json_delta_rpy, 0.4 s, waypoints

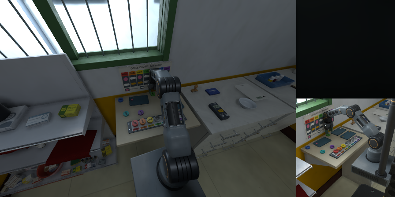R 627 -102 53, -1 0 -100, -3 -100 0, 55. Base. Camera 17 142 649, 66 -21 -72, -30 -95 0

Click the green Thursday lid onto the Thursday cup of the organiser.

{"arm": {"position": {"x": 3.3, "y": -1.1, "z": -26.9}, "rotation": {"roll": -0.2, "pitch": -0.6, "yaw": -1.7}}, "base": {"forward": 0.1, "left": 0.0, "turn_left": 0.0}}
